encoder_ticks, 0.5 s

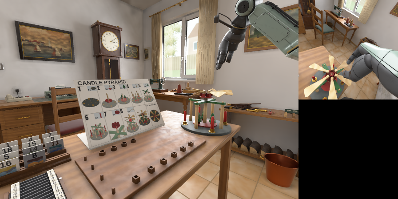R joints -36 -3 141 -35 -110 60, 448 135 328, 17 18 -97, 76 -65 1, 15, tips 19 32 149, 20 81 150, 8 53 90, -13 48 80. Torso joints 773. Camera -105 724 273, 92 -35 -16, -35 -94 -1
1644,2012,3648,1646,799,2736,15,19,32,149,20,81,150,8,53,90,-13,48,80,773

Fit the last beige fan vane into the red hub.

done
